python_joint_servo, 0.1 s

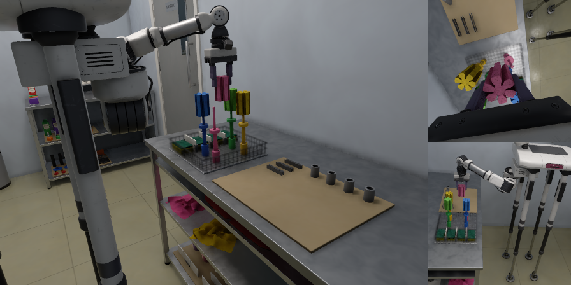R joints -80 110 69 104 66 104 60, 645 175 320, 0 1 -100, -100 1 0, 53. Torso joints 629. Base. Camera 66 -739 471, 47 81 -33, 85 -52 -5
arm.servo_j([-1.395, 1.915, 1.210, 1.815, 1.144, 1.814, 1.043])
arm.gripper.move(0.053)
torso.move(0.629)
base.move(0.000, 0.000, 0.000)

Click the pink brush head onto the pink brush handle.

arm.servo_j([-1.399, 1.908, 1.216, 1.821, 1.152, 1.810, 1.046])
arm.gripper.move(0.041)
